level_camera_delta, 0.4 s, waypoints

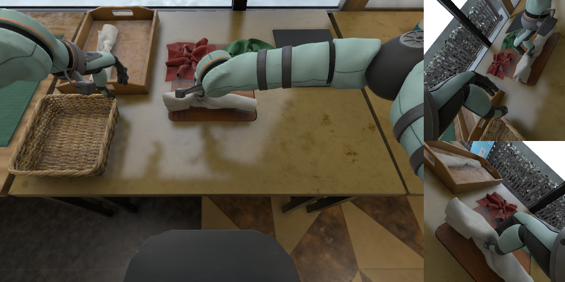R -36 479 398, -13 99 -2, -15 0 99, 0, tips 13 28 104, 17 41 105, 2 40 105. L -219 370 331, 0 100 0, -33 0 -94, 34, tips 13 -16 104, 18 -63 105, 3 -62 105. Base. Head 0 52. Camera 542, 0 89 46, 100 0 0

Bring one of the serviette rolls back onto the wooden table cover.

R498522490500500500500t501512496i499491496m501495498 L500500500500500500499t500500500i500499500m500500500 B499499500
